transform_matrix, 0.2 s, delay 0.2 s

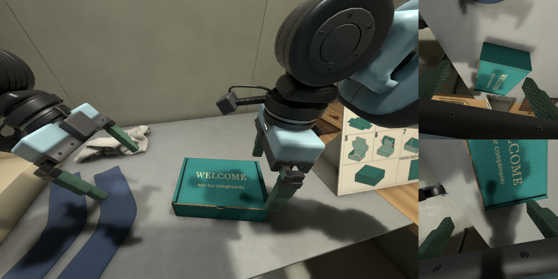R 413 -75 980, -1 1 -100, 100 5 -1, 110. L 397 217 977, 3 -52 -85, 100 5 0, 110. Base. Head 7 39. Camera 235 10 1200, 77 9 -63, 12 -99 0
right matrix: -0.050 0.999 -0.006 0.413 0.999 0.050 0.009 -0.075 0.009 -0.005 -1.000 0.980; gripper: 0.110
left matrix: -0.040 0.999 0.025 0.397 0.851 0.047 -0.523 0.217 -0.524 0.000 -0.852 0.977; gripper: 0.110
base: 0.000 0.000 0.000
head: 0.119 0.682

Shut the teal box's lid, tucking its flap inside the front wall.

done
